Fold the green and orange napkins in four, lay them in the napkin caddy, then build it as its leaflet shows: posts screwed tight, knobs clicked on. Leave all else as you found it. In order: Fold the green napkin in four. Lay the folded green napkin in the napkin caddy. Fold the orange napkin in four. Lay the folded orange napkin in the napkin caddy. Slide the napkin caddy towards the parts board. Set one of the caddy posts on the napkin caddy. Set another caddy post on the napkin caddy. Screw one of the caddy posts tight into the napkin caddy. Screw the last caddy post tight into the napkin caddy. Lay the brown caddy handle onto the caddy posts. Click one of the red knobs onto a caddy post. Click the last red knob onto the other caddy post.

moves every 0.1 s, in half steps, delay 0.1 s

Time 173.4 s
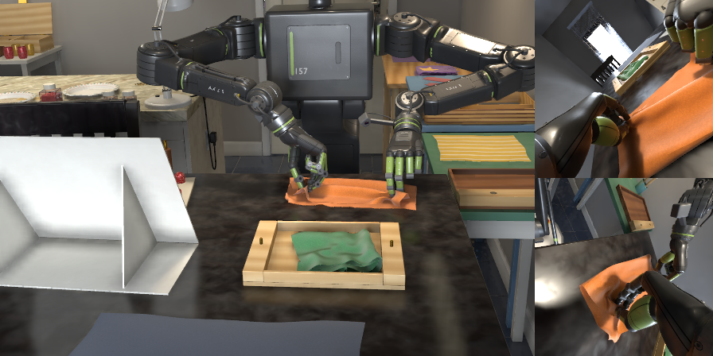C521 R515640599495593463597514521018t516529624i525562626m506563625r490541561l479540556e431574643 L565639587495593463530537588013t517463623i524431625m506438625r490459561l479460555e649586641

Ri499507499m500507500r500500502 Lt499512501r500500502
Rt500499500m500503500r500500502l500500502 Lt499509500r500500502
Rr500500502 Lt499507500r500500502
Rr500500502 Lt499507500r500500502
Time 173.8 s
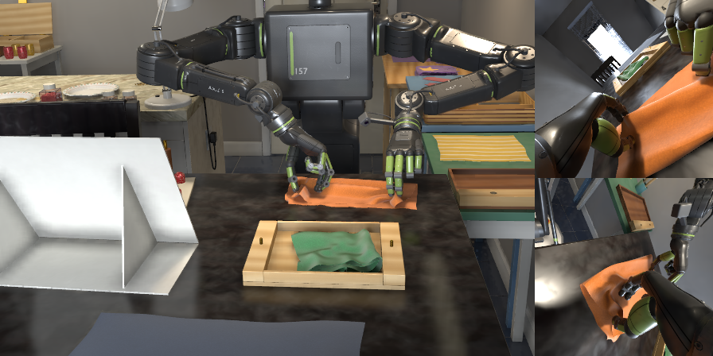C521 R515640599495593463597514521038t515520624i524573625m506573625r490541564l479539559e431574643 L565639586495593463530537588034t515476624i524427626m506427625r490459564l479461559e649586641

Lt500507501
Ri500500501 Lt500507501r500501501
Rr500499501 Lr500501501
Lt500507501
hold
R499496501t500497500i500503500m500503500 L500500503t500510501i500497500m500497500
R499486501503502500500 L500490503504502499500t500511501
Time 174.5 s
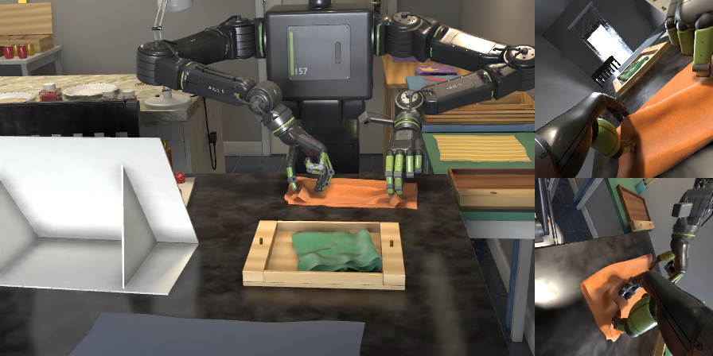C521 R515640599495593463597514521038t515520624i524573626m506574625r490540566l479539560e431574643 L565638586495593462530537588037t515479624i524427626m506427625r490460566l479461559e649586641

R500474500507504499500 L500478500508504497500
R501464501508504497500 L497464497510508496500m500499500
R501462504510506496500e501482499 L496458496510512496500t500496500e500484500
R503468506510508496500 L494464497510520493500t500494500e506464500
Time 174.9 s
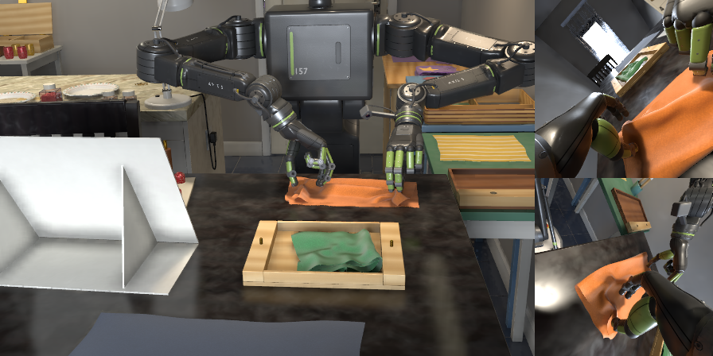C521 R516636599495594467597512519044t515517624i524576626m506576625r490540566l479539560e431572643 L565635586495594468534532589050t515489625i524424626m506424625r490460566l479461559e650583640

R507476510508510497500 L494472497511528492500
R510478510507510496500 L494474494510530493500
R510482513507508496500 L492480497510530493500
R510482513507510496500 L490478496510532493500
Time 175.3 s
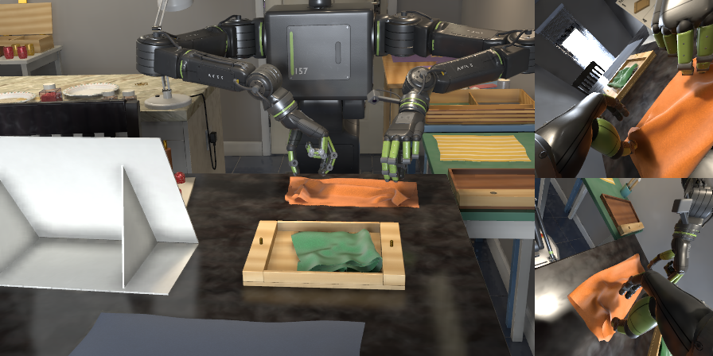C521 R517630600496596474599508513044t515517624i524576626m506576625r490540566l479539560e432569643 L564629585495597476551523583045t515484625i524424626m506424625r490460566l479461559e651576641

R510482513507510496500 L490480496510532493500
R511484511506508497500 L489482497509532492500
R511486511506508497500 L487484499509532492500
R513490510506508497500 L484488499507532493500
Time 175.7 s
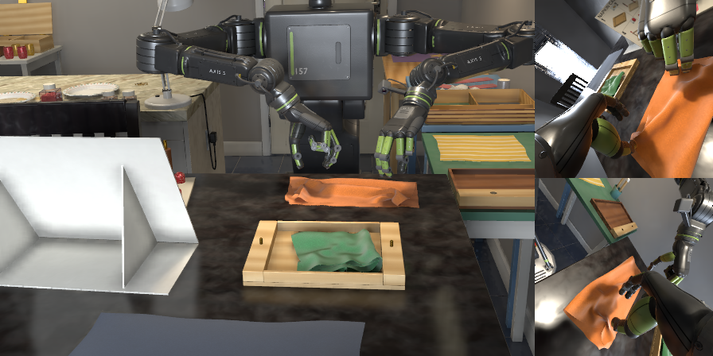C521 R520627603497598479600505507044t515517624i524576626m506576625r490540566l479539560e432567642 L562625585496599484571514569045t515484625i524424626m506424625r490460566l479461559e650571640

R514490511506508497500 L484492499506532494500
R514492511506508497500 L482494499506534494500
R516494510504508499500 L482496499507534496500
R517498509503508497500 L479500501506532497500
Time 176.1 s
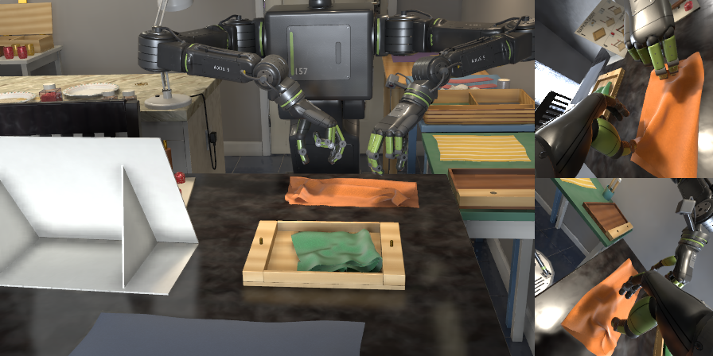C521 R524625605498599484600502500044t515517624i524576626m506576625r490540566l479539560e434566641 L558623584498600491588506547045t515484625i524424626m506424625r490460566l479461559e646568635

R518500510503508497500 L477502503504532496500
R517502511504508499500 L477504503504534496500
R518500510501508499500 L476504501503534497500e470504473
R518502510501508499500 L476506501503534497500e470506473
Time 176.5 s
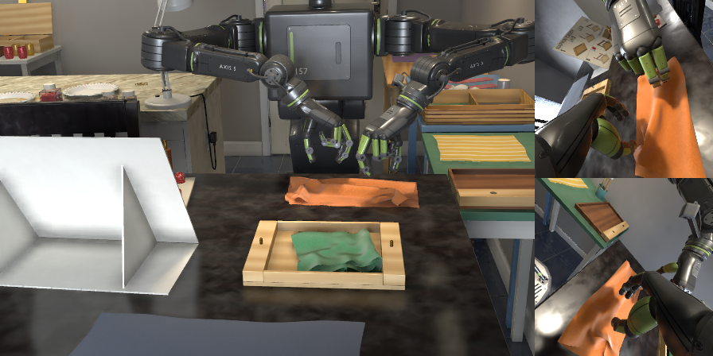C521 R528625606498599487600501494044t515517624i524576626m506576625r490540566l479539560e436565640 L554624584498600495597503524045t515484625i524424626m506424625r490460566l479461559e640569629

R518502510503508497500 L476506501503534497500e463506472
R518500510503506497500 L475506503504534499500
R518502510503506500500 L475504503504534499500
R516500507501506499500 L479502501503528497500
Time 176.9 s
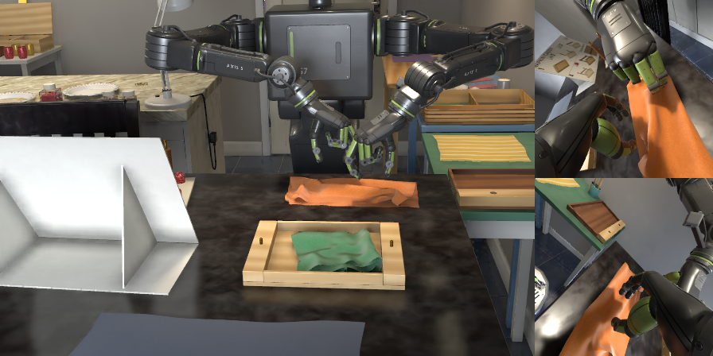C521 R532626608499599488599500489044t515517624i524576626m506576625r490540566l479539560e438565638 L549626584499600498600501502045t515484625i524424626m506424625r490460566l479461559e635570625

R511500509501506499500 L486502503503520497500
R506500506 L492500503501512499500
hold
hold
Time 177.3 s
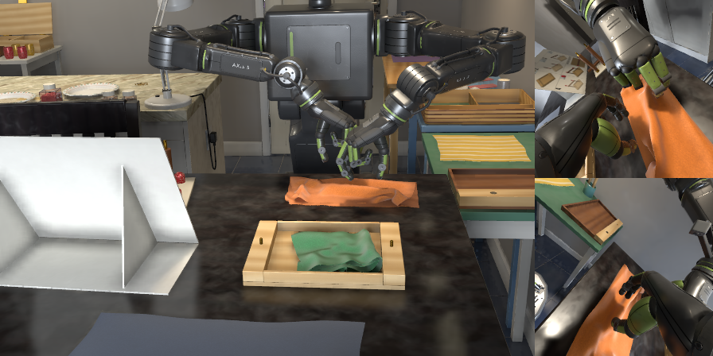C521 R534627609498599489599500485044t515517624i524576626m506576625r490540566l479539560e441564637 L546626584500600500599500485045t515484625i524424626m506424625r490460566l479461559e630572621

hold
R517516500e520506489 L482518510
R534536497e538516479 L466536520
R538546496e538524479 L463546523
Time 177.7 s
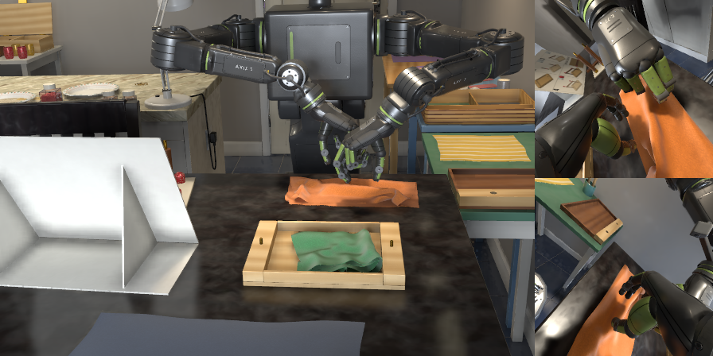C521 R537629609498599490599500485044t515517624i524576626m506576625r490540566l479539560e442565636 L544629585500600500599500486045t515484625i524424626m506424625r490460566l479461559e629573621

R530548496e530528485 L472544517
R516542499e521526490 L483540511
R503536503 L493532507
R499526504 L499522504
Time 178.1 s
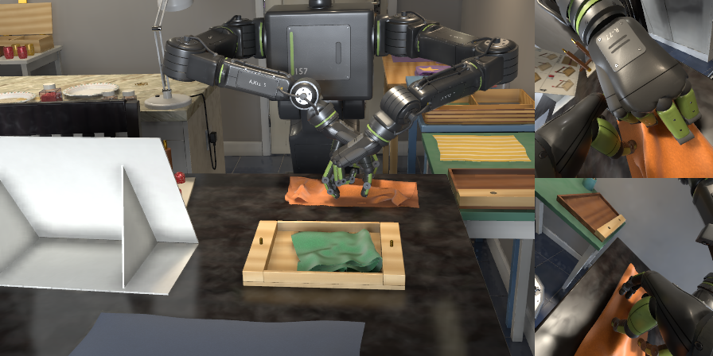C521 R542640607498599490599500485044t515517624i524576626m506576625r490540566l479539560e449571633 L539640588500600500599500486045t515484625i524424626m506424625r490460566l479461559e625578619

R499520504 L500518503
R499512501 Lt500499499
L501512501
Ri501502500 Lt501498499
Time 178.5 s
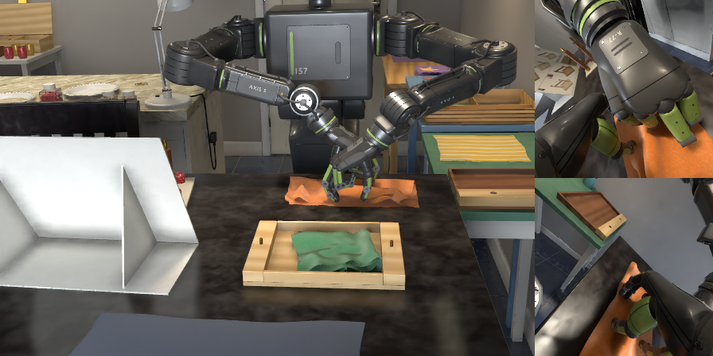C521 R543642607499599489599499485044t515517624i523575625m506576625r490540566l479539560e449573633 L538641588499600500599501486044t515484624i524424625m506424625r490460566l479461559e625579619

Li499499500
Rt500506500i501496500m500495500 Lt500495500i499505500m500504500
Rt500505500i500496500
Rt500505500i500496500m500495500 Li500504500m500504500
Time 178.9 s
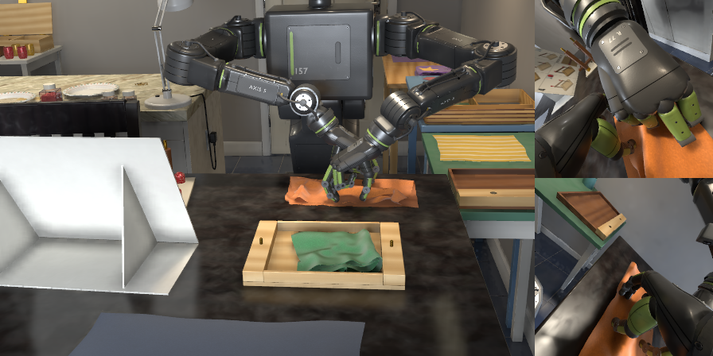C521 R543642607499599489599499485041t515518624i524574625m506574625r490540566l479539560e449573633 L538641588499600500599501486041t515482624i524426625m506426625r490460566l479461559e625579619

Rt501505500i500496500m500495500 Lt500496500i500505500m500504500
Ri500496500m500495500 Lm500504500
Rt501505500i500496500m500495500 Lt500496500i500505500m500504500
Rt501505500i500495500m500495500 Lt500496500i500505500m500504500
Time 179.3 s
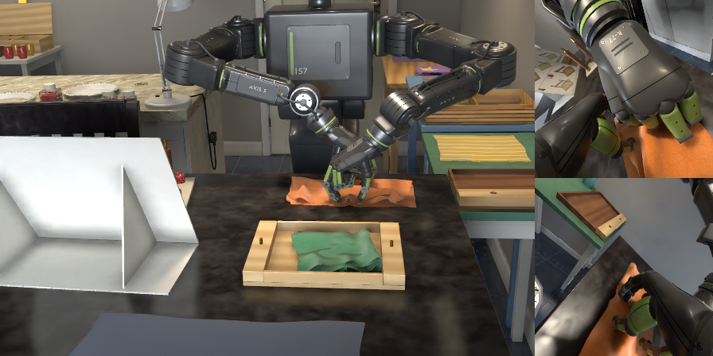C521 R543642607499599489599499485032t514522625i524571625m506567625r490540566l479539560e449573633 L538640588499600500599501486033t515479624i524429625m506431625r490460566l479461559e625579619

Rt501505500m500495500 Lt500496500i500505500m500504500
Rt501506500i500495500m500495500 Lt500496500i500505500m500504500
Rt501506500i500495500m500495500 Lt500501500i500505500m500504500
Rt501506500i500495500m500495500 Li500505500m500504500
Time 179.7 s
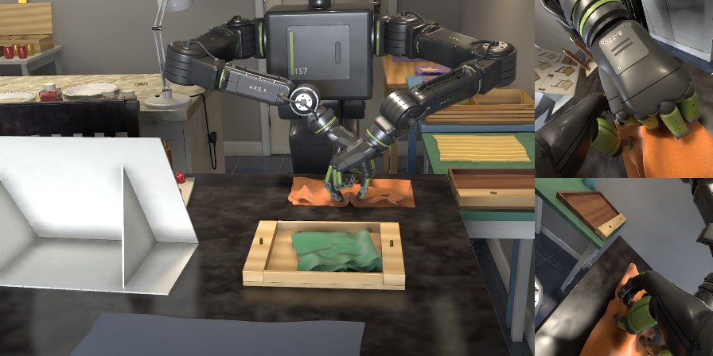C521 R543642607499599489599499485023t515526625i524567625m506561625r490540566l479539560e449572633 L538640588499600500599501486026t515477624i524434625m506436625r490460566l479461559e625579619

Rt500506500i500495500m500495500 Li500505500m500504500
Rt500506500i500495500m500495500 Li500505500m500504500
Rt501507500i500495500m500495500 Li500505500m500504500
Rt501507500i500495500m500494500 Li500505500m500504500
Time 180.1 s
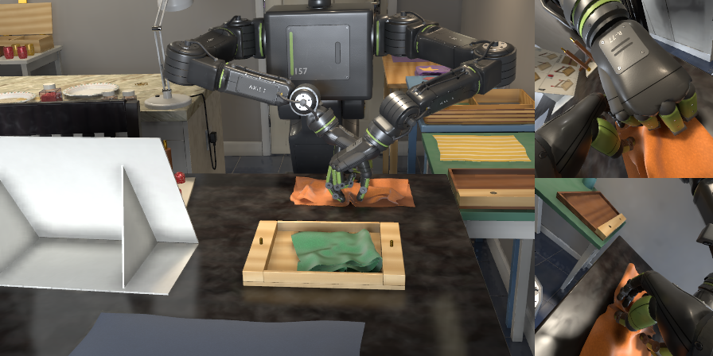C521 R542642607499599489599499485012t514531625i524561625m506555626r490540566l479539560e449572633 L538640588499600500599501486022t515478624i524439625m506441625r490460566l479461559e625579619

Rt501508499i500495500m500494500 Li500505500m500504500
Rt501508499i500495500m500494499 Li500505500m500504500
Ri500494500m500494499 Li500505500m500504500
Rt501503499i500494500m500498499 Li499500500m500504500
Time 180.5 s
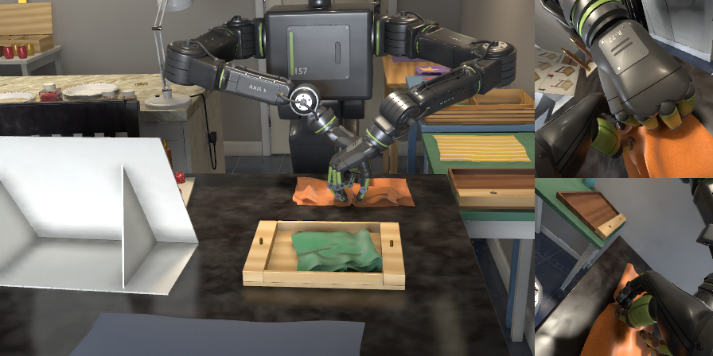C521 R543642607499599489599499485004t514535625i524556626m507551626r490540566l479539560e449572632 L538640588499600500599501486017t515478624i524445625m506446625r490460566l479461559e625579619

Ri500493499 Lm500504500
Rt501511497i499495498m499494497l500500499 Lm500504500
Rt503524491i497491495m498488494r500500498l500500497 Lm500504500
Rt505535485i496486493m498483491r500500497l501500497 Lt500498500m500500501
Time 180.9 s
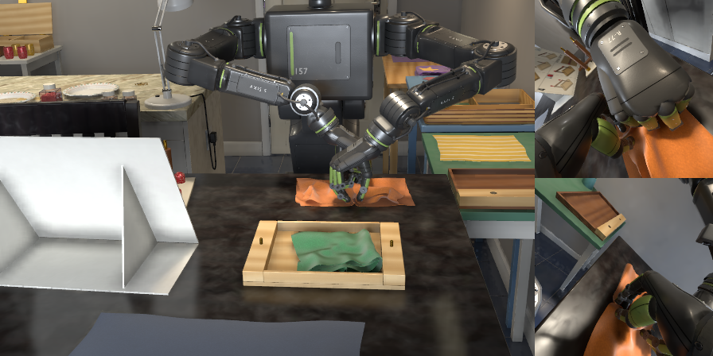C521 R543642607499599489599499485001t514535625i524552625m505550626r490540566l478539559e449573632 L538641588499600500599501486013t515477624i523446625m506451625r490460566l479461559e625579619

Rt506537482i496484492m499482489r500500497 Lt501485498i499505499m499504498r500500499l500499499
Rr500500497l501501497 Lt503472492i498511496m499509494r500500497l501499498
Ri494487493r500500497 Lt504465487i497515493m498514491l501500497
Ri493488494r500500497l500500498 Lt503470488i497514494m498513493r500500497l501500497
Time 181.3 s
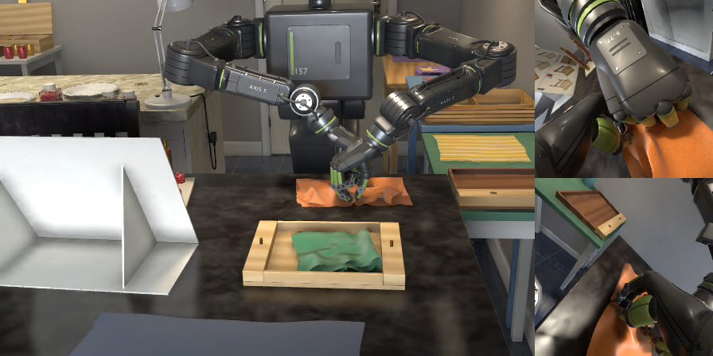C521 R543642607499599489599499485000t515536625i527550624m507550626r490540562l479540556e449572632 L538641588500600500599500486001t516468623i522450624m507454623r490460564l479460558e625579619

Rr500500497l500500498 Lr500500497
Ri494487494l500500498 Lt503471488i500514494m498513493r500500497l500500498
Rr500501497l500501498 Lt503470487i502514494m498514492r500500497l500500498
Rl500501498 Lt503469487r500500497l500499498
